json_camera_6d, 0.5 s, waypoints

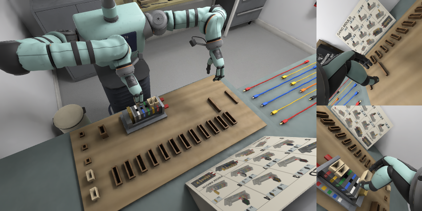R -81 -20 619, 0 59 81, 45 72 -53, 19, tips 13 17 104, 13 60 105, 6 37 53. L 240 -135 693, 0 59 81, -46 -72 52, 35, tips 12 -16 104, 18 -63 106, 4 -64 106. Camera 646, -1 -59 -81
{"right": {"position": [-0.081, -0.020, 0.619], "rotation": [0.892, -0.365, 0.267, 0.452, 0.719, -0.528], "gripper": 0.019, "thumb": [0.013, 0.017, 0.104], "index": [0.013, 0.060, 0.105], "middle": [0.006, 0.037, 0.053]}, "left": {"position": [0.240, -0.135, 0.693], "rotation": [-0.890, 0.370, -0.265, -0.455, -0.721, 0.522], "gripper": 0.035, "thumb": [0.012, -0.016, 0.104], "index": [0.018, -0.063, 0.106], "middle": [0.004, -0.064, 0.106]}}

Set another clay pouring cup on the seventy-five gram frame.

{"right": {"position": [-0.055, -0.021, 0.654], "rotation": [0.891, -0.369, 0.264, 0.454, 0.718, -0.528], "gripper": 0.004, "thumb": [0.014, 0.030, 0.101], "index": [0.014, 0.046, 0.102], "middle": [0.006, 0.037, 0.054]}, "left": {"position": [0.239, -0.135, 0.693], "rotation": [-0.890, 0.370, -0.265, -0.455, -0.721, 0.523], "gripper": 0.036, "thumb": [0.012, -0.016, 0.104], "index": [0.018, -0.063, 0.106], "middle": [0.004, -0.064, 0.106]}}
